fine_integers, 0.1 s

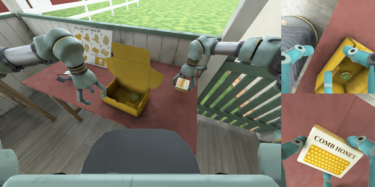R 564 -277 78, 0 0 -100, -89 45 0, 84, tips 0 -52 147, 43 23 147, -43 22 147. L 401 227 149, 0 0 -100, 82 57 0, 64, tips 0 40 147, 34 -20 147, -35 -20 147. Base. Head 0 49. Camera 101 0 512, 66 0 -75, 0 -100 0
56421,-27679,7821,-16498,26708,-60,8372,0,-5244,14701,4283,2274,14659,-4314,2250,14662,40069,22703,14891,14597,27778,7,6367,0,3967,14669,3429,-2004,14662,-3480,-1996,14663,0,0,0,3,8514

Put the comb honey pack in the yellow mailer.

54017,-26977,12338,-16527,26729,-35,6874,0,-4633,14681,2785,1661,14458,-2818,1675,14460,40070,22707,14862,14595,27776,4,6369,0,3952,14664,3425,-2050,14656,-3493,-2051,14664,-1,-1,1,-2,8493
